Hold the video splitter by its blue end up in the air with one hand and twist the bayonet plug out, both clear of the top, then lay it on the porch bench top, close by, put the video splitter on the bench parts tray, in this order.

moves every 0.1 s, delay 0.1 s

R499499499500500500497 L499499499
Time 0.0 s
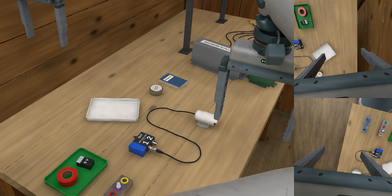C535 R555603367500600500412500547128e555548282 L424599465500600500412500547128e345545435

R497499500500501501500 L502501497
R495500502499504502489 L507504493500500500494
R493500505498507503500 L516510486
R490501509496511505491 L526516478500501500494
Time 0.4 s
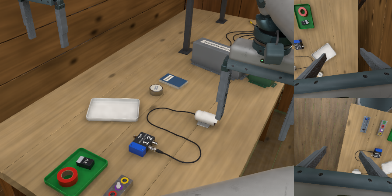C535 R554603367498600499414499550117e555548284 L427600463500600500412500547122e347545435

R487502511495514507500 L535522472
R484503513494517508490 L541525467500501500494e533511500
R483503515494519508500 L544527464e537509498
R482503515494519509491 L546527462500500499495
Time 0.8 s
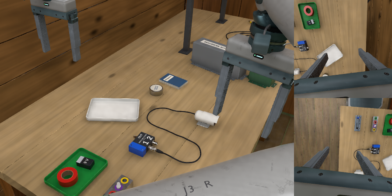C535 R550604372488599494425495566098e554548291 L441609452499600500412499548110e357548435

R482502515494519509500 L546528462
R482502515494519509490 L546527462500501499494
R482502516494519509500 L546527463
R482502516494520509491 L545528463500501500494e547513489
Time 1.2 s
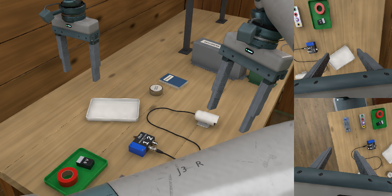C535 R544605378475596490443494582079e552549299 L457619439500600500413500549099e372553433

R482502517494520509500e495503521 L546527463
R481502517494519509490e495504520 L546528463500501499495
R482502517494519509500e495504519 L546527463
R482502517494519509491 L545528463500501499494
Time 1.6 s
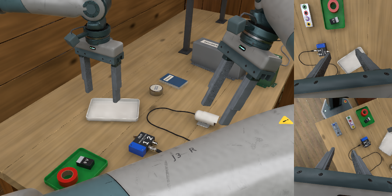C535 R538606384462592490465495593060e551550306 L474629426499600500413500549088e389557428

R482502517494520509500 L545528463
R482502517494520509492 L545529464
R483501516495518509500 L539533468
R485501515495517508497 L530537475
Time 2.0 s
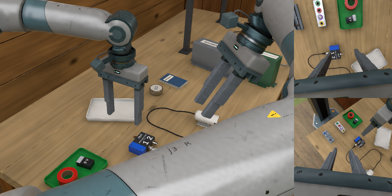C535 R533608390451587494488500599043e550552310 L490640414499600500413499550082e405564420

R487501513496514507500 L518536484
R489500510497511505500 L508530492500500499497
R492499506498507503500 L502519497
R495499503
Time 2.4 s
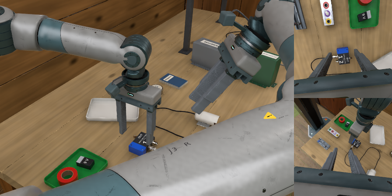C535 R529608394444583498502504600040e550554311 L495651410500600500413500550079e410572416

hold
hold
hold
R498499499
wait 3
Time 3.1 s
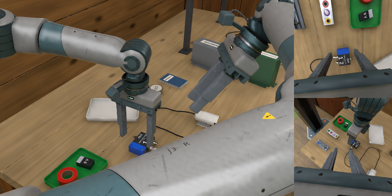C535 R529608394444583498503504600040e550554311 L495652410500600500413500550079e410572416

hold
hold
R497498499 L497498499
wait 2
R498498499
hold
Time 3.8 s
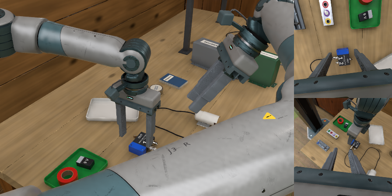C535 R529608394444583498503504600040e550554311 L494651410500600500413500550079e410572417

hold
L499504500
L499510500501501500500e504504497
L500519500
L500524500
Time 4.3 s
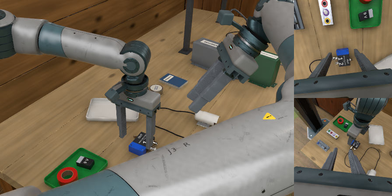C535 R529608394444583498503504600040e550554311 L494655410500600500414500550079e410573416

L501524500
L500521500
L500514500500500499500
L499509500
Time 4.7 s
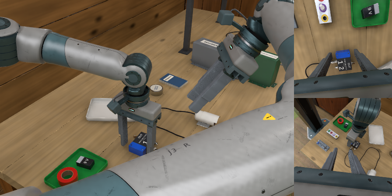C535 R529608394444583498503505600040e550554311 L495663410500600500414500551079e411578415

hold
hold
hold
L498499499500500500460
L498499499500500500460
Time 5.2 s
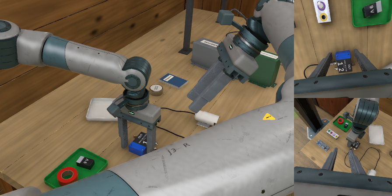C535 R529608394444583498503504600040e550554311 L495664410500600500414500551079e411579415

L498499499500500500460
L499499500500500500490
L499499500500500500490
L499499499500500500490
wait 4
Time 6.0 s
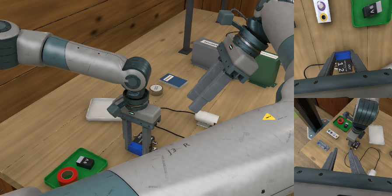C535 R529608394444583498503505600040e550554311 L495664410500600500414500550049e411579415

R496499500500502501500 L499492500
R494500502499505503500e499500503 L499483500
R491501504497509505500e499501502 L499469500499500497500
R488501507496513506500e501506501 L499460499497500494500
R485502509495517508500e502508499 L499461499494500489500
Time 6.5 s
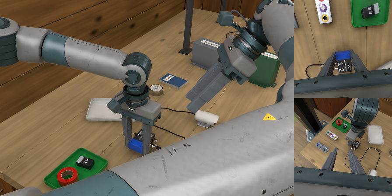C535 R527608395440580500510507599040e550555310 L495658410502600500414501551049e409575417

R483503511494519509500e503511498 L499466499491500485500
R483504511494520510500e503509495 L499474499489500482500
R482503511494520510500e504510494 L500475499488500480500
R483503511494520510500 L500476499488500480500
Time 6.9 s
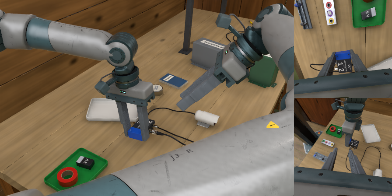C535 R522610399433574509531516594040e551557308 L495646410519598490416522549049e395574426

R483503511494520510500 L500475499488500481500
R484503511494521510500 L500476499489500482500
R484503511494521510500e505515490 L499479499490500484500
R484503512494520510500e505517490 L499483499492500487500e477515508
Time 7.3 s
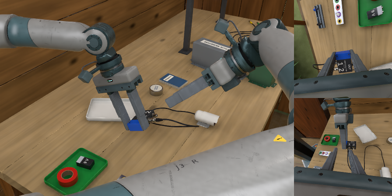C535 R516612403429567521550528582040e553561304 L496638410540588476424547545049e382580432

R484503512494520510500 L499487499495500490500e483510505
R485503512494520510500 L499492499497500494500
R486506511494520509496
R488516509495517508500
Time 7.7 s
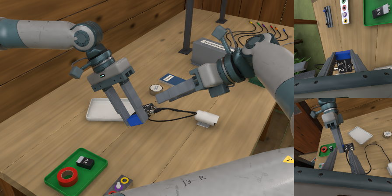C535 R511613408428560533564541565037e555564299 L496635410549582471429557541049e377582433

R490526507496513506500 L499498500
R494530504498508504500
R496525502
R498515500
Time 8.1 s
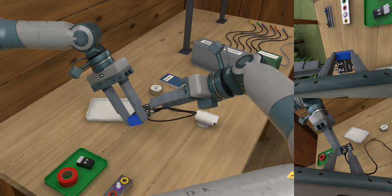C535 R508622410429557541569548553036e555569298 L496635410550582471429558541049e377582433

R498506499500500500497
hold
hold
hold
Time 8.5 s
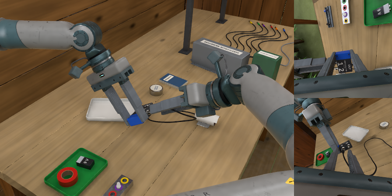C535 R508625410429557541569548553033e555570298 L496635410550582471429557541049e377582433

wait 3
R496501502500500499497
R494503504
R491506505500500499496
R492506504
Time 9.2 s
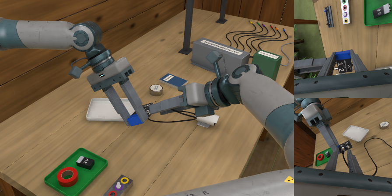C535 R507626411429557541570548553026e555571299 L496635410550582471429557541049e377582433

R494504503
R496501501
hold
R498498499500500500494
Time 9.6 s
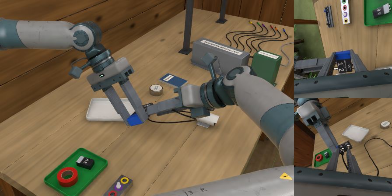C535 R506627412429557541570548553026e555571300 L496635410550582471429557541049e377582433

hold
R499498500500500500480
hold
R499499500
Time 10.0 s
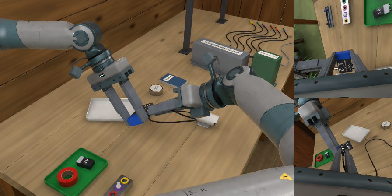C535 R506627412429557541570548553013e555571300 L496635410550582471429557541049e377582433

hold
hold
hold
R499499500507495495500
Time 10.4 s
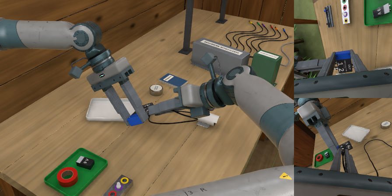C535 R506627412429557541570548553012e555571300 L496635410550582471429557541049e377582433

R499499500515488491500e499505503
R499499500526479484500
R499499500535472479500
R499499499542467475500
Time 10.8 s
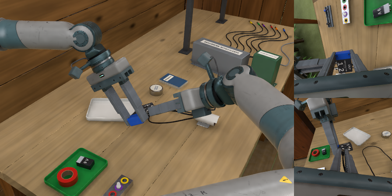C535 R506627412429558541561521576012e555574300 L496635410550582471429558541049e377582433

R499499499545464474500e499519501
R500499499546462473500
R500498500546462473500
R500499499544465474500e499517502
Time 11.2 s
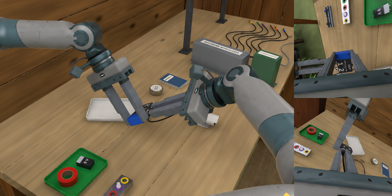C535 R506627412429558541518459590012e555580299 L496635410550582471429557541049e377581433

R500498499539469477500
R501497498531475482500
R502496498523482487500
R501497498513489492500
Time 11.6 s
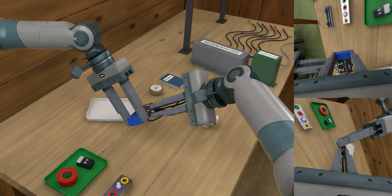C535 R506627411429557541479427565013e555584298 L496635410550582471429557541049e377582433

R500498499
hold
hold
hold
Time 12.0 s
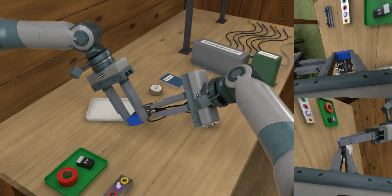C535 R507626411429558541474425561013e555585298 L496635410550582471429557541049e377582433

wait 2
R501497498
R504494497
R510490494
R512489491499501501500e502492495
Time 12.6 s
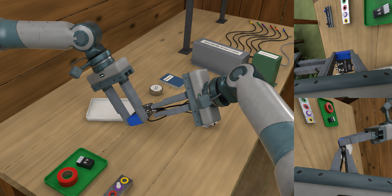C535 R508625411429558541474425561013e555584297 L496635410550582471429557541049e377582433

R510495492495504503500e501496497
R505504495491508505500e500500500
R500514498488510507500e499505503
R498518500486512508500e499504504
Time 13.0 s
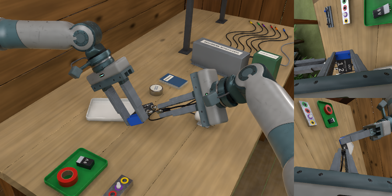C535 R511626409429558541482430569013e555583295 L496635410550582471429557541049e377582433

R497520501485513509500
R497519501485513509500
R497520500485513509500
R497519500485513509500
